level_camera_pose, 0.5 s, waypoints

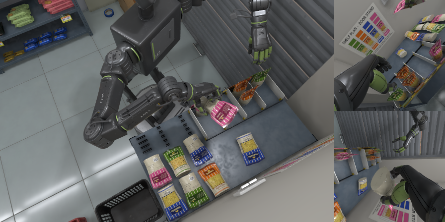R 134 814 361, 50 77 -39, 62 0 78, 62, tips 15 8 125, 24 86 125, 7 85 126, -10 40 65, -21 39 58. L 340 875 618, 5 99 -10, -16 11 98, 46, tips 14 -16 124, 21 -77 125, 4 -77 125, -13 -77 121, -27 -79 109. Base. Camera 1170, -4 92 39, 100 4 0
R533703340550577461562500578062t500500500i500500500m500500500r500500500l500500500 L585719405505599490484511598046t500500500i500500500m500500500r500500500l500500500 B500500500

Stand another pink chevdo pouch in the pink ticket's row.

R539707351580559489514499599060t499501500m500499500r500500499l500500499 L577709398499595469527530592046
